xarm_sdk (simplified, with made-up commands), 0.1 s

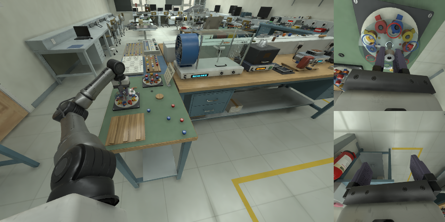R 363 -514 236, 0 0 -100, 0 100 0, 94. L 145 757 76, 1 0 -100, -97 22 -1, 23. Base. Head 69 45. Camera 189 76 511, 25 67 -70, 93 -36 0
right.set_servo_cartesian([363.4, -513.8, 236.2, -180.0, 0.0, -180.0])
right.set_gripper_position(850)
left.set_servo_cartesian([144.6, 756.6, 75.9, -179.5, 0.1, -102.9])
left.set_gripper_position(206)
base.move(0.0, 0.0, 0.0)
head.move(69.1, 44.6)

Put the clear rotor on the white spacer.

left.set_servo_cartesian([144.6, 756.6, 66.9, -179.6, 0.1, -102.9])
left.set_gripper_position(0)
base.move(0.2, 0.0, 0.0)
